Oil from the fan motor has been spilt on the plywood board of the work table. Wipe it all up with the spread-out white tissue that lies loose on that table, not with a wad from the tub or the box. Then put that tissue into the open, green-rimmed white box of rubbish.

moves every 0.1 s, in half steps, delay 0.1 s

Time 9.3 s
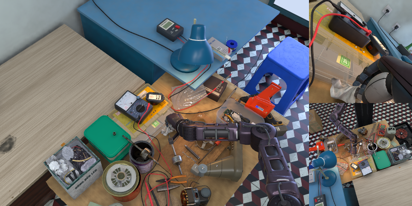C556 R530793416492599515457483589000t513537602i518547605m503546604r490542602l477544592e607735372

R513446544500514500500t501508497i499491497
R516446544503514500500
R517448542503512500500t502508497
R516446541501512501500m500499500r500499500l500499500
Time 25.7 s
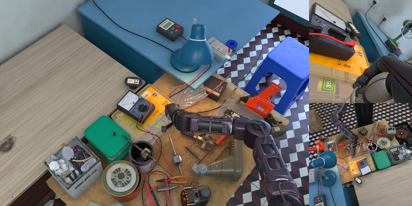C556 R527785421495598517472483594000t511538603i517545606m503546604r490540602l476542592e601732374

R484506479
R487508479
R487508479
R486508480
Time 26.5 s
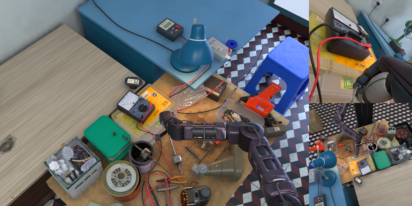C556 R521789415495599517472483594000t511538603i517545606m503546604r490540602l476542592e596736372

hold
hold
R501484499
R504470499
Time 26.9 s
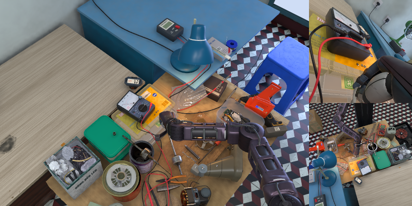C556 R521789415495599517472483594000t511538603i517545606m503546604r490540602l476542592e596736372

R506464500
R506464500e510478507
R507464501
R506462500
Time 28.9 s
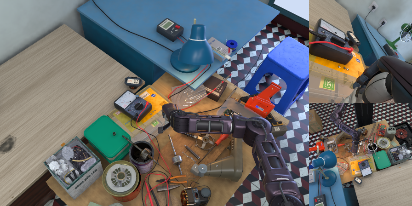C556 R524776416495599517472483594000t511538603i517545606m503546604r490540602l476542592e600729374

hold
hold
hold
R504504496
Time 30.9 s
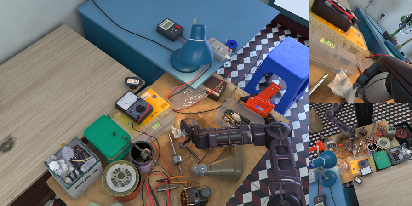C556 R545791408495598517472483594000t511538603i517545606m503546604r490540602l476542592e618732371

R527514504
R524508507
R520506508
R520506511
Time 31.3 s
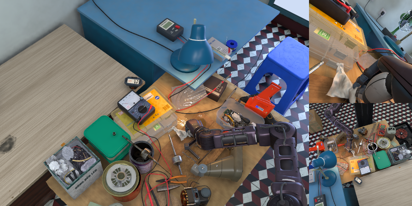C556 R551794409495598517472483594000t511538603i517545606m503546604r490540602l476542592e622731371

R519506513
R520504511
R520504511
R520504511
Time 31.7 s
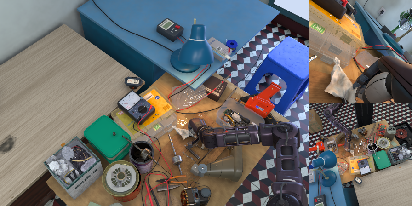C556 R554796411495598517472483594000t511538603i517545606m503546604r490540602l476542592e625730370

R520504511
R513502507
hold
hold
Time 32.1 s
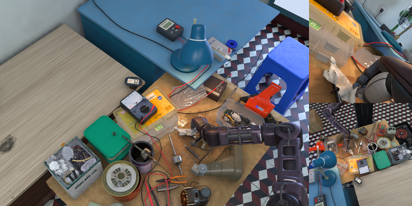C556 R557797413495598517472483594000t511538603i517545606m503546604r490540602l476542592e626729370

hold
hold
hold
hold
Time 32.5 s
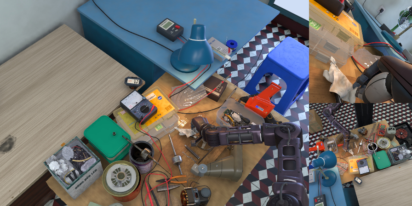C556 R557797413495598517472483594000t511538603i517545606m503546604r490540602l476542592e626729370

hold
hold
hold
hold
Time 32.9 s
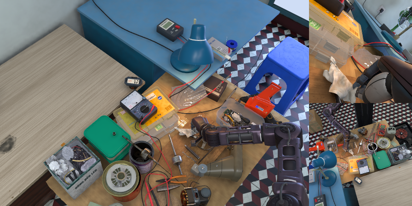C556 R557797413495598517472483594000t511538603i517545606m503546604r490540602l476542592e626729370

hold
hold
hold
hold
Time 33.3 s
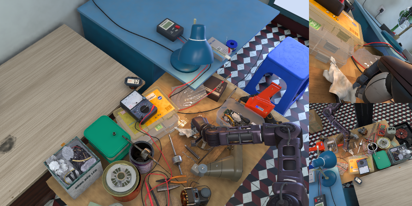C556 R557797413495598517472483594000t511538603i517545606m503546604r490540602l476542592e626729370

hold
hold
R493482507
R485468516
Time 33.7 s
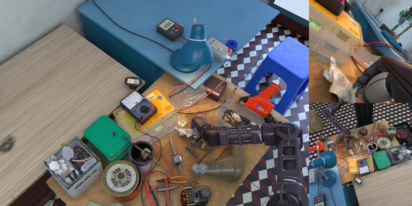C556 R557797413495599517472483594000t511538603i517545606m503546604r490540602l476542592e626729370

R479460521
R475460523
R472462523
R469464523
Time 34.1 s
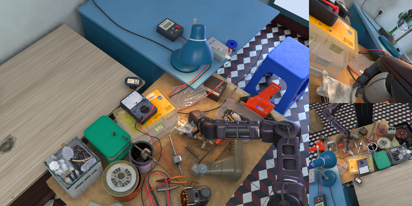C556 R553789418495599516472483594000t511538603i517545606m503546604r490540602l476542592e624728371

R466470523
R461474523
R461478523
R461482523
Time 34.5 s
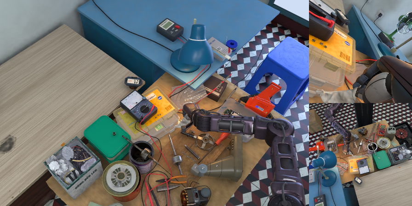C556 R546784423495599516472483594000t511538603i517545606m503546604r490540602l476542592e618728372

R465486519e466498506
R470490516e470498505
R476494513e475500503
R478496512e475502503
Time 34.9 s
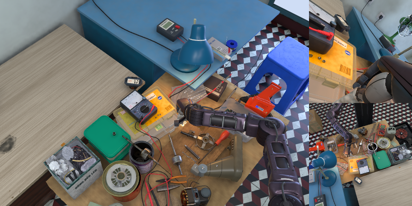C556 R539782427495599516472483594000t511537603i517545606m503546604r490540602l476542592e611728374

R476496513
R478496514
R478496514501500501500
R479496513
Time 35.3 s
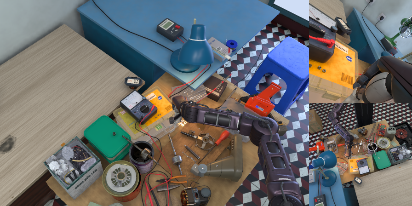C556 R535782430495599516472483594000t511537603i517545606m503546604r490540602l476542592e606729374

R485496507
hold
hold
hold
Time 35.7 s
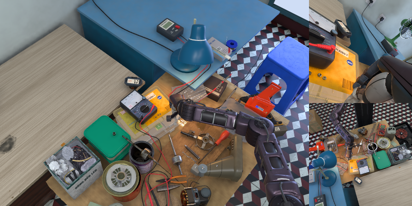C556 R532781432495598517472482594000t511537603i517545606m503546604r490540602l476542592e602729374

hold
hold
hold
hold
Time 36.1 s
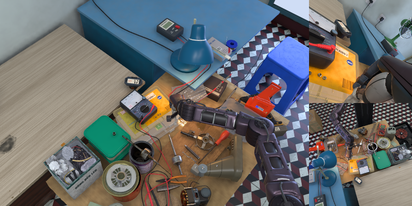C556 R532781432495598517472482594000t511537603i517545606m503546604r490540602l476542592e602729374

hold
hold
hold
hold
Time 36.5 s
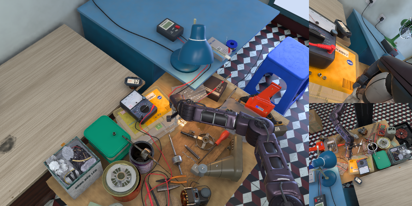C556 R532781432495598517472482594000t511537603i517545606m503546604r490540602l476542592e602729374

hold
hold
hold
hold
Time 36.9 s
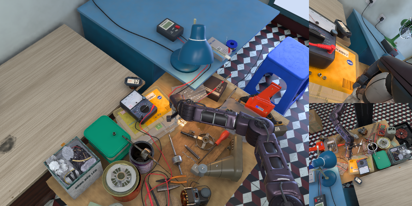C556 R532781432495598517472482594000t511537603i517545606m503546604r490540602l476542592e602729374

hold
R520494494
R541490490
R556486488
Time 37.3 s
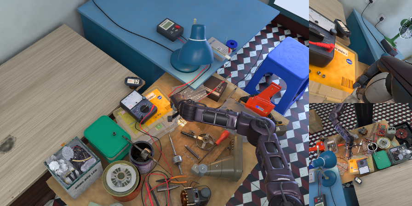C556 R534781432495598517472482594000t511537603i517545606m503546604r490540602l476542592e603729374

R559486488500498497500
R565486488499496493500
R569486486498496490500
R568488488498496490500
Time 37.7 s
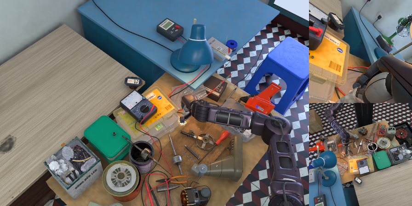C556 R547778429497599517470483594000t511537603i517545606m503546604r490540602l476542592e615726374

R561488489497496492500
R537492494497496494500
R514496497
hold
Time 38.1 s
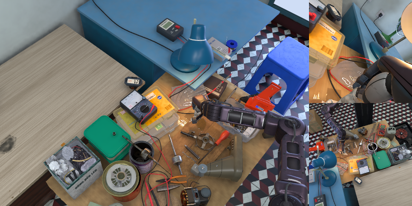C556 R557777428502599515467486593000t511537603i517545606m503546604r490540602l476542592e625722372

hold
hold
hold
hold
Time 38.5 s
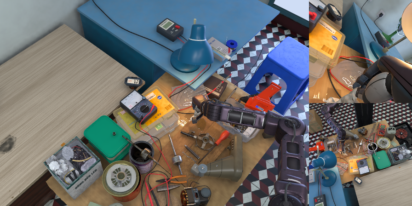C556 R557777428502599515467486593000t511537603i517545606m503546604r490540602l476542592e625722372

hold
hold
hold
hold
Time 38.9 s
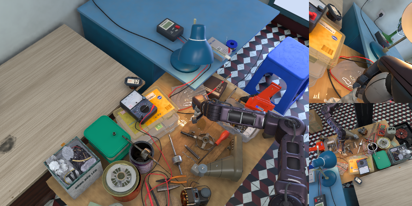C556 R557777428502599515467486593000t511537603i517545606m503546604r490540602l476542592e625722372

hold
hold
hold
hold
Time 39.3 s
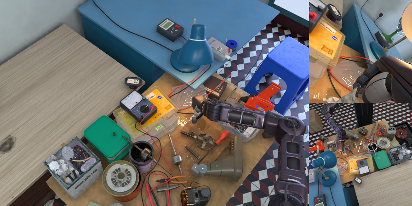C556 R557777428502599515467486593000t511537603i517545606m503546604r490540602l476542592e625722372

hold
hold
hold
hold
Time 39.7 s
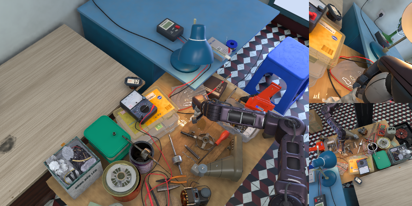C556 R557777428502599515467486593000t511537603i517545606m503546604r490540602l476542592e625722372

hold
R501510499501486499500
R503524500501474496500
R504532499501466493500
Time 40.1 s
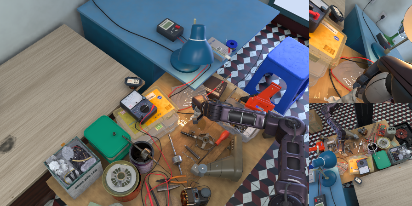C556 R557778428501599516461486591000t511537603i517545606m503546604r490540602l476542592e625722372

R504532499501466493500
R504530499501466496500
R504530499501466496500
R504532499500466494500
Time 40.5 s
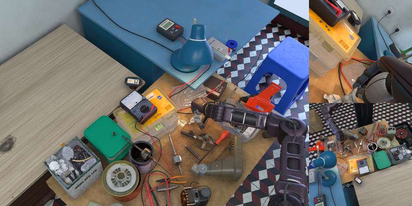C556 R558785428502599517440488579000t511538603i517545606m503546604r490540602l476542592e627723371

R503528500500468494500
R500518500500480497500
hold
hold
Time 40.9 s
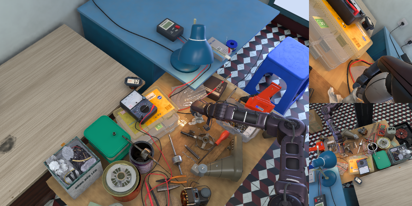C556 R558790428502599517427490567000t511538603i517545605m503546604r490540602l476542592e627724371

R500498497
hold
hold
hold
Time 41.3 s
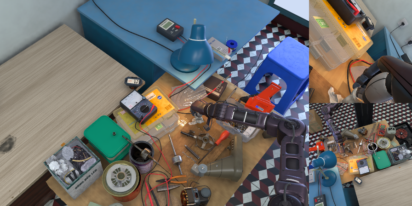C556 R558790428502599517427490567000t511538603i517545605m503546604r490540602l476542592e627724371

hold
hold
hold
hold
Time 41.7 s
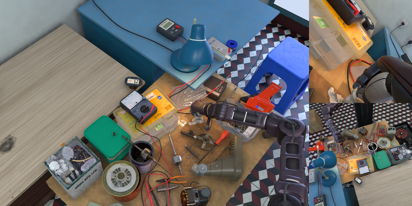C556 R558790428502599517427490567000t511538603i517545605m503546604r490540602l476542592e627724371

hold
hold
R508506497501498499500
R517512497
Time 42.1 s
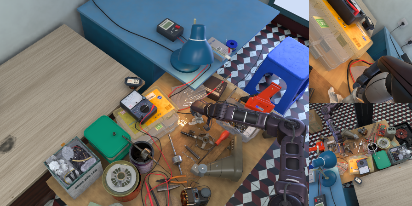C556 R559790428502599517427490567000t511538603i517545605m503546604r490540602l476542592e627724371

R523516497504500499500
R524516498
R523518497501500499500
R523516497501500499500
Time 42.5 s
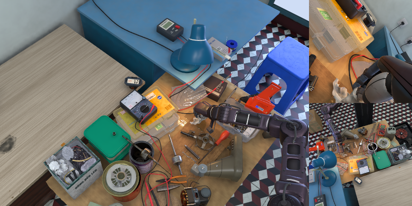C556 R563793428503598519426489567000t511538603i517545605m503546604r490540602l476542592e629724370

R521516496
R521514496501500499500
R520516494
R518514496
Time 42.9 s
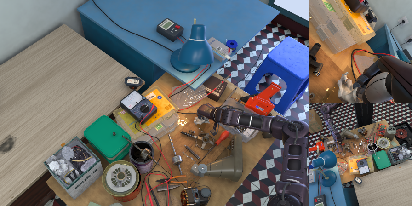C556 R568797428504598520426489567000t511538603i517545605m503546604r490540602l476542592e631724369

R516512496
R516512496
R516514496
R516512496
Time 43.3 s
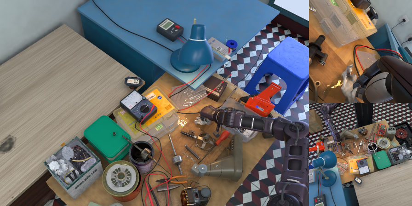C556 R571800427504598520426489567000t511538603i517545605m503546604r490540602l476542592e632725368

R514510494
R508506494
R507506493
R506504494
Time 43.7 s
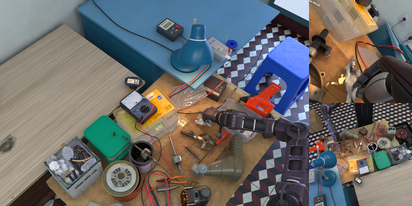C556 R574802427504598520426489567000t511538603i517545605m503546604r490540602l476542592e634725368

R506502494
R503502494
R503502494
R503502494
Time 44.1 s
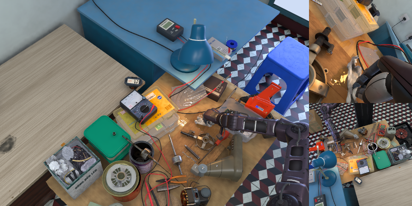C556 R575803426504598520426489567000t511538603i517545606m503546604r490540602l476542592e634725367

hold
hold
R500498497
hold
